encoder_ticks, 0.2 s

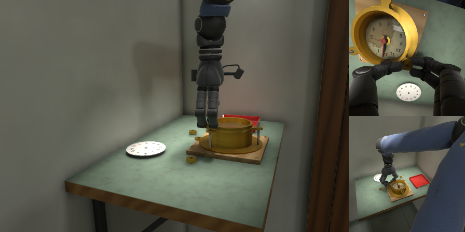R joints 128 13 -116 110 -62 29 40, 663 61 83, 0 0 -100, -82 57 0, 14, tips 0 -19 158, 15 18 160, -15 18 160. Torso joints 450. Base. Camera 41 374 279, 92 -31 -23, -33 -94 -3
3506,2197,730,3296,1341,2382,2508,14,0,-19,158,15,18,160,-15,18,160,450,0,0,2048

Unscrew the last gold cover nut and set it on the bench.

3525,2189,704,3300,1374,2389,2228,0,0,-10,153,15,9,155,-15,8,156,450,0,0,2048
